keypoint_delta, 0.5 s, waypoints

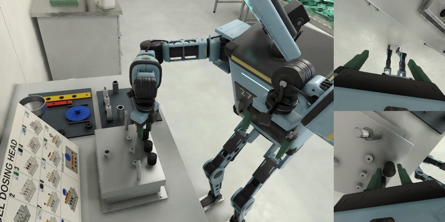R -27 695 671, 0 100 -1, 54 1 84, 43. L 308 491 470, 1 100 0, -57 0 82, 110. Base. Camera 1612, 6 65 75, 100 -8 0

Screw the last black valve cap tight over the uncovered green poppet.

R499499499565500498438500504 L500500500 B500500500
